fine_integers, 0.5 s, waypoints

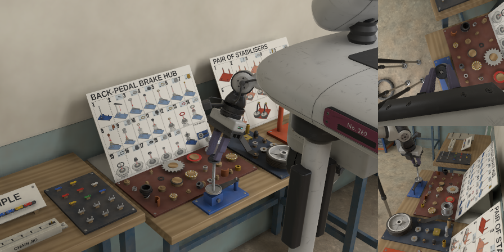R 606 11 168, 0 42 -91, 100 0 0, 26. Camera -443 791 948, 74 -49 -47, -55 -84 1
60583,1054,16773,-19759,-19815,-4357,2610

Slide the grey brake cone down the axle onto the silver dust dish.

60571,1082,9483,-19758,-19817,-4359,2018
